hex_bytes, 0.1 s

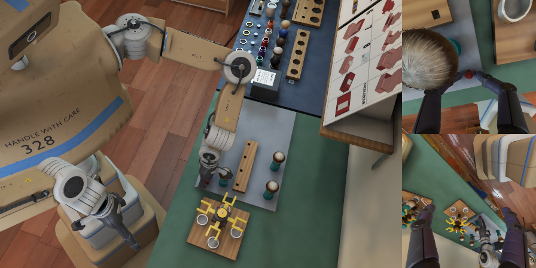R -175 878 294, 20 98 10, -46 0 89, 126, tips 0 -74 146, 0 74 147. L 51 1124 526, -1 100 0, -50 -1 -87, 25, tips 0 21 146, 0 -21 146. Base. Camera 1151, 2 84 54, 100 -2 0

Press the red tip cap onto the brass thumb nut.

800800800800800800000800800800800800800800800800800800800C67800800800800800800800800800
